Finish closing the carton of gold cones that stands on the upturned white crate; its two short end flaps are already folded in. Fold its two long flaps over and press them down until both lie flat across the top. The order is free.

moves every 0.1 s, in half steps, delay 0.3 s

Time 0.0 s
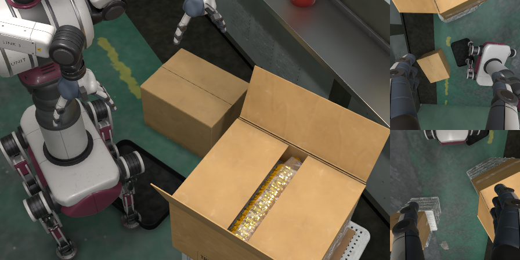C552 R429777482500600500587500549126t500425645i523574647m500574647r477574647e351708493 L504785569500600500413500451126t500576645i523426647m500426647r477426647e430699564

hold
R505504491498496496500 L512502502499498498500
R513512479495490493500 L532504504498496496500
R525524466493484488500 L556508505496494495500
R533532454491478482500 L578510507495492493500e566508488
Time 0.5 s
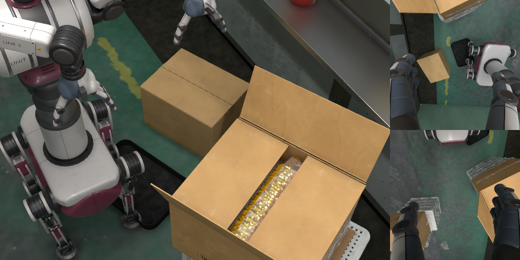C552 R429777481501600500587499550126t500425645i523574647m500574647r477574647e351708493 L505785569501600500413500450126t500576645i523426647m500426647r477426647e430698564

R536536446489474479500 L590514509494490491500e575516478
R539536441486474477500 L594516507496488491500e577524473
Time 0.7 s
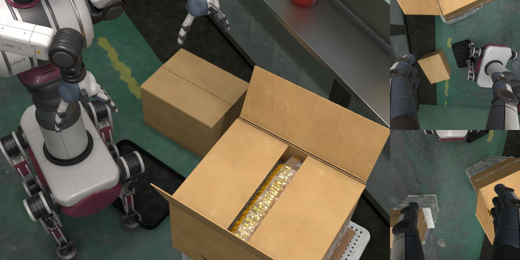C552 R433780477507600497582496557126t500425645i523574647m500574647r477574647e351710491 L512786569503600498415501448126t500576645i523426647m500426647r477426647e435698565

R539536441486472477500 L595518506494488490500e578526479
R539536441486472477500 L598518508494488490500e577524492
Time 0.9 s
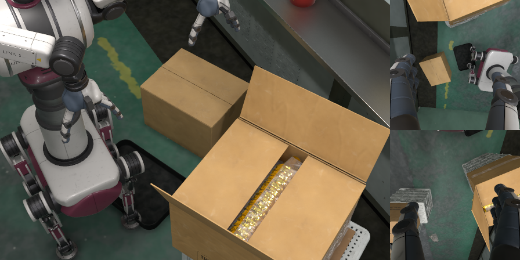C552 R436783472513599494578494563126t500425645i523574647m500574647r477574647e351712487 L520787570505600497416502446126t500576645i523426647m500426647r477426647e443700562

R539536441486472477500 L597520506494488490500e576522506
R539538441486474477500 L597522504494488490500
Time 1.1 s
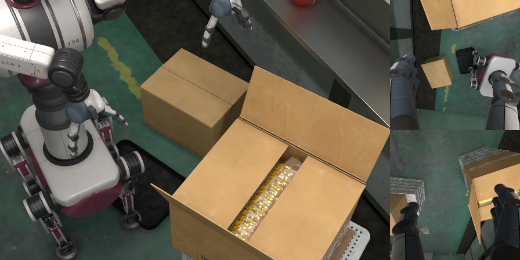C552 R440787466521597492570491570126t500425645i523574647m500574647r477574647e351715483 L530789571508600495419504442126t500576645i523426647m500426647r477426647e452703560

R539538441488474477500 L596524502495488487500
R539538441488472477500 L595524500495488487500
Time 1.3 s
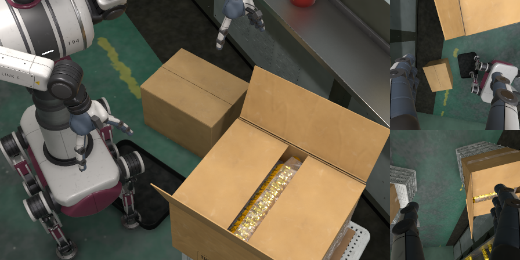C552 R445791458532594489560489579126t500425645i523574647m500574647r477574647e350719479 L542792572512599493422505437126t500576645i523426647m500426647r477426647e460705561

R539538441486472477500 L594526498493488488500
R539538441486472477500 L594528498494488490500
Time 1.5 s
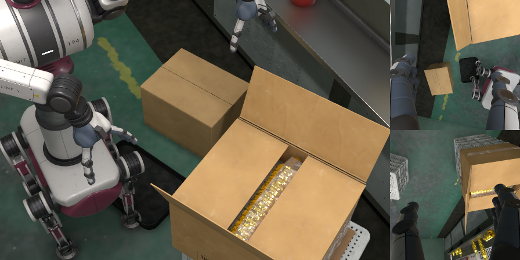C552 R450796452540591489551487585126t500425645i523574647m500574647r477574647e350724475 L553794572516598492425507434126t500576645i523426647m500426647r477426647e468708562

R541536442486472477500 L594530498494488490500
R540538440488474477500 L595532496493488488500
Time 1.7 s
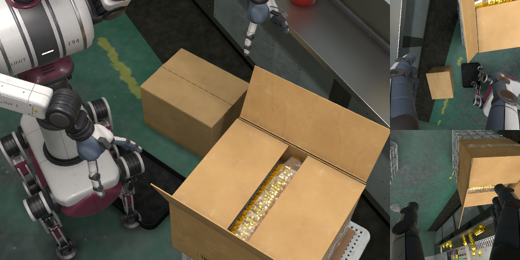C552 R454799446549587490541488591126t500425645i523574647m500574647r477574647e350729470 L562797572520598490428508431126t500576645i523426647m500426647r477426647e476712563

R540538438488474477500 L593534495493488488500
R538538439486472477500 L592534493493488488500
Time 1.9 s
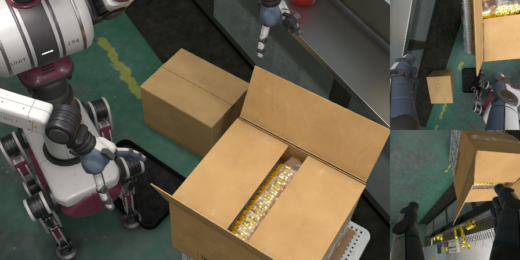C552 R457802441554583491533489594126t500425645i523574647m500574647r477574647e350736466 L570799572522597490431508428126t500576645i523426647m500426647r477426647e483716565

R539538441486472477500 L591536491493488488500
R539538443486474477500 L586536489494488490500
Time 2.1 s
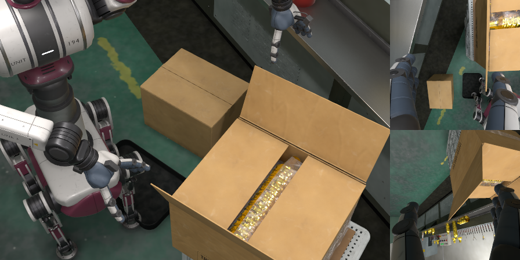C552 R462806435562578493523491597126t500425645i523574647m500574647r477574647e351745461 L580803571526596488434509425126t500576645i523426647m500426647r477426647e490722566

R535534449489478479500 L575532489494490491500
R526526459491482484500 L559526491494492491500
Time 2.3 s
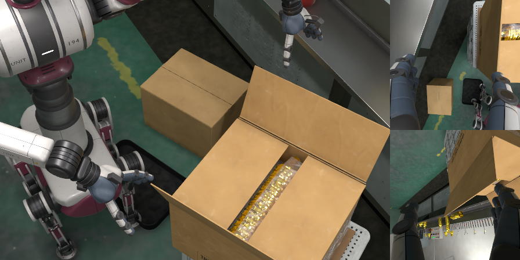C552 R467811427570572497509495599126t500425645i523574647m500574647r477574647e352755458 L592808570531594487439510421126t500576645i523426647m500426647r477426647e496728568

R515516474494488490500 L535516495
R506506489 L514504498498498496500
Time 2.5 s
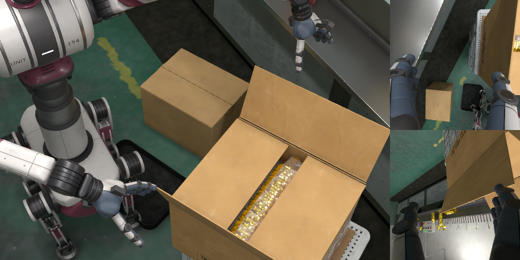C552 R471814422574567501501498600126t500425645i523574647m500574647r477574647e355765457 L599811569534593487442510419126t500576645i523426647m500426647r477426647e502735569

hold
L499500498
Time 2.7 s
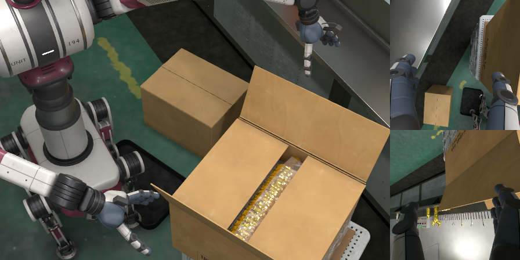C552 R472816420576565502497500600126t500425645i523574647m500574647r477574647e358771457 L602812569535593487443510418126t500576645i523426647m500426647r477426647e504739570

hold
hold
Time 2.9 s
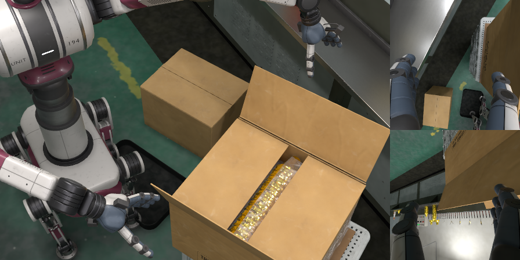C552 R472815420577564502497500600126t500425645i523574647m500574647r477574647e358771457 L602812569536592487443510418126t500576645i523426647m500426647r477426647e504739570

R501502502 L499502498
R506510509 L494510490
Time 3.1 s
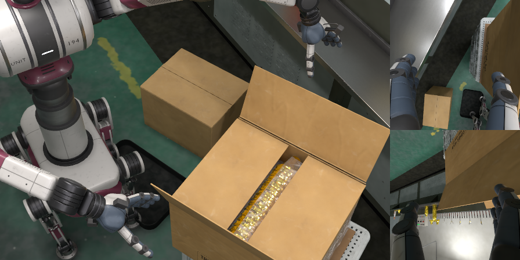C552 R472816420577564502497500600126t500425645i523574647m500574647r477574647e358771457 L602812569536592487443510418126t500576645i523426647m500426647r477426647e504739570

R512520514 L487522479
R521532524 L479536465
R529538534 L471542456
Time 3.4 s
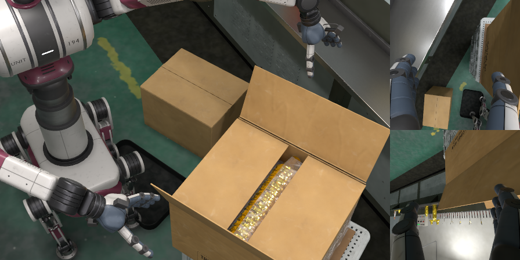C552 R472816420577564502498500600126t500425645i523574647m500574647r477574647e358772457 L602813568536592487443510418126t500576645i523426647m500426647r477426647e504739569

R537538548 L460538439
R543532558e526510511 L451528427
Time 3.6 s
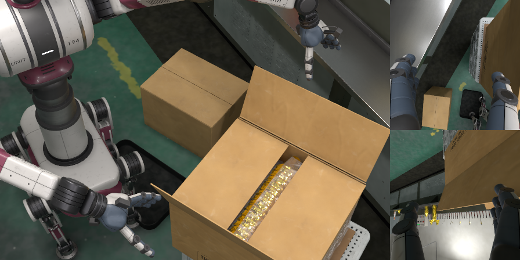C552 R474819422577564502498500600126t500425645i523574647m500574647r477574647e360773457 L600817565536592487443510418126t500576645i523426647m500426647r477426647e503739567

R547522567 L444514421
R548514571 L443506419
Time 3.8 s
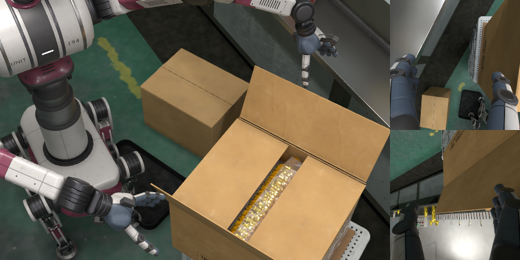C552 R478823427577564502498500600126t500425645i523574647m500574647r477574647e362774458 L596821559536592487443510418126t500576645i523426647m500426647r477426647e501739562

R549510573 L445502417
R548514571 L443508418
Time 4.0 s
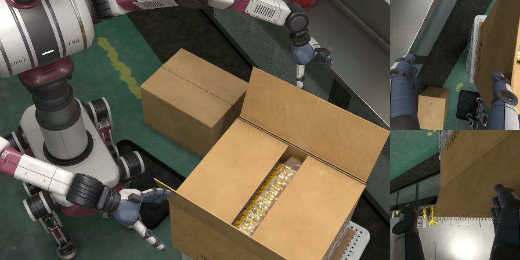C552 R482826432576564502497500600126t500425645i523574647m500574647r477574647e365774460 L592823553536592487443511418126t500576645i523426647m500426647r477426647e496737557

R548526569 L446518420e453504443
R544536566 L448530424
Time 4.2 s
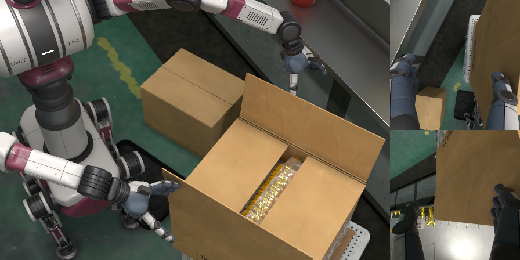C552 R488827442577564502498500600126t500425645i523574647m500574647r477574647e369773462 L584823542536592487443511418126t500575645i523426647m500426647r477426647e491735551

R543544562r500501500 L451544427
R540550557 L453554433
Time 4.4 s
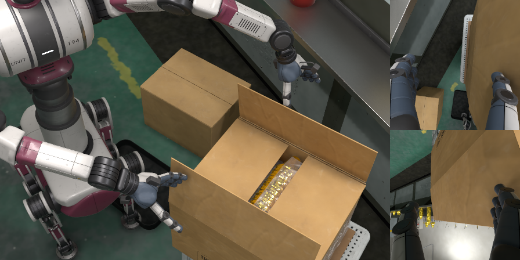C552 R493830449577564502498500600126t500425645i523574647m500574647r477574647e374772465 L578825533536592487443511418126t500575645i523426647m500426647r477426647e486735545

R533562549 L458566439
R527572539r500499500 L463574446
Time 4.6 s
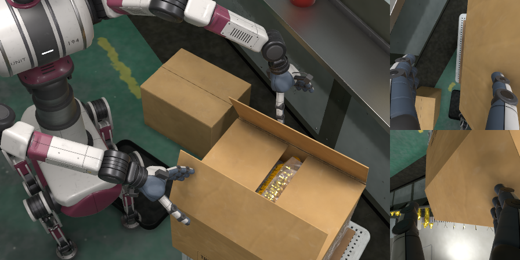C552 R498834456576564502497500600126t500425645i523574647m500574647r477574647e379773468 L573829526536592487444511418126t500575645i523426647m500426647r477426647e483737540

R520572528 L469580455
R515564522 L473580461
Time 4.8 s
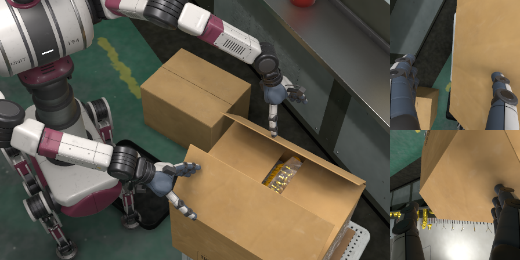C552 R502840461577564502497500600126t500425645i523574647m500574647r477575647e383776471 L569836519536592487443511418126t500575645i523426647m500426647r477426647e480740536

R507548512 L481572473
R502532504 L489562483
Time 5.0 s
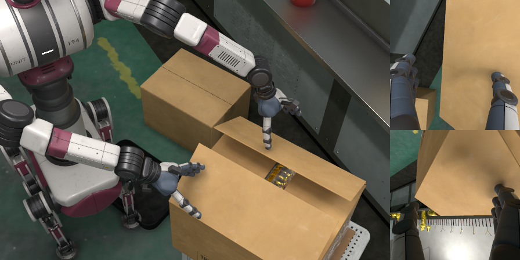C552 R503846464576564502497500600126t500425645i523574647m500574647r477574647e386781474 L566842515536592487443511418126t500575645i523426647m500426647r477426647e480745533

R499524498 L497548493
R499522498 L499536498
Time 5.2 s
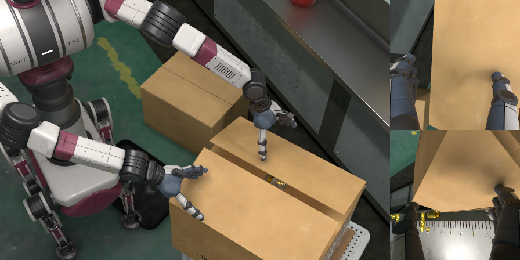C552 R505853466576564502497500600126t500425645i523574647m500574647r477574647e388785476 L563850511536592487443511418126t500575645i523426647m500426647r477426647e480750531

R500516500 L501518502
hold
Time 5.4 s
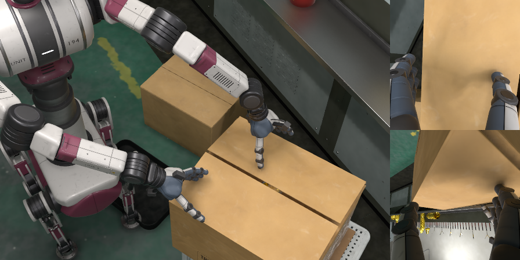C552 R505856466577564502498500600126t500425645i523574647m500574647r477574647e388788477 L562857510536592487443510418126t500575645i523426647m500426647r477426647e481753530

hold
L500500500
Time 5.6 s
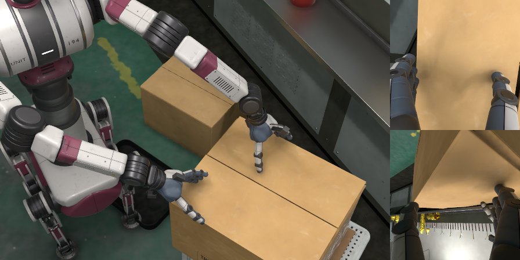C552 R505858466576564502497500600126t500425645i523574647m500574647r477574647e388789477 L562860510536592487443510418126t500575645i523426647m500426647r477426647e482754531

hold
R500488500 L500488500
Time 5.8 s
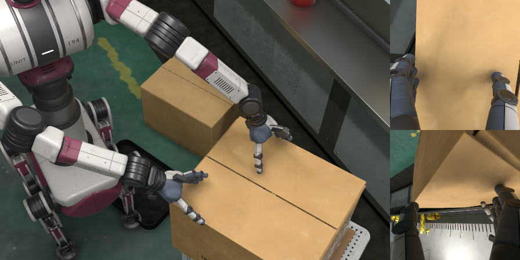C552 R505858466577564502498500600126t500425645i523574647m500574647r477574647e388789477 L562860510536592487443510418126t500575645i523426647m500426647r477426647e482754531

R498466501 L499466503
R492440501 L497440508
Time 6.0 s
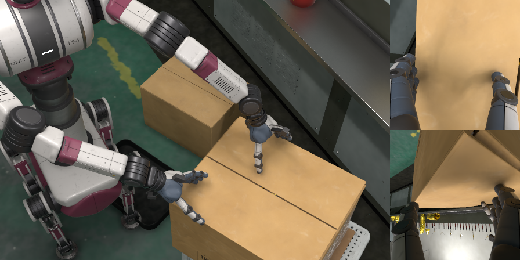C552 R505858466577564502498500600126t500425645i523574647m500574647r477574647e388789477 L562860510536592487443510418126t500575645i523426647m500426647r477426647e482754531

R483424500 L495422513e471448503
R474416500 L492414523
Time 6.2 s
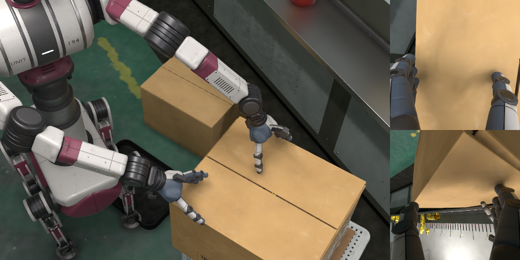C552 R505856466577564502498500600126t500425645i523574647m500574647r477574647e388786476 L562858510536592487443510418126t500575645i523426647m500426647r477426647e481752531

R465416499 L487416531
R455420501 L482422542
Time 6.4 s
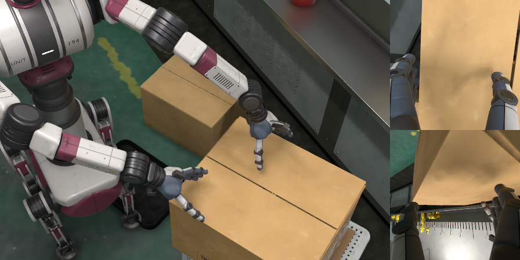C552 R503847466577564502498500600126t500425645i523574647m500574647r477574647e386778474 L562849512536592486443510418126t500575645i523426647m500426647r477426647e479746531

R447424502 L480426551
R444436501 L480436551
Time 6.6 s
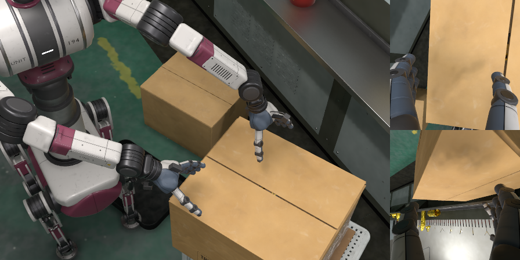C552 R500838466577564502498500600126t500425645i523574647m500574647r477574647e383768472 L560840515536592486443510418126t500575645i523426647m500426647r477426647e476739533

R451450501 L482450546
R466470501 L487470531
